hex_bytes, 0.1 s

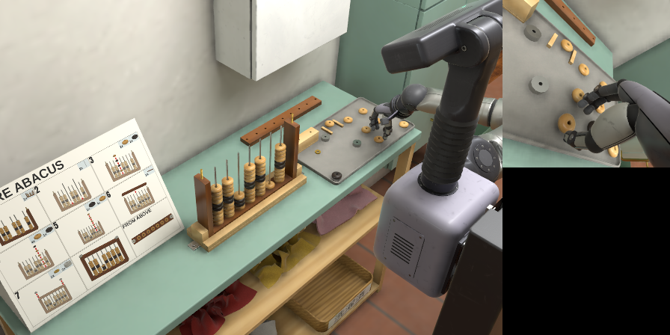R 368 1045 1333, 0 100 0, -41 0 91, 35, tips 12 16 105, 20 63 105, 6 63 105, -8 34 55. Base. Camera 1086, 0 66 75, 100 0 0

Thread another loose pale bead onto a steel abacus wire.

7FE80184E800800800904800800800800800800800800800800800800800800800
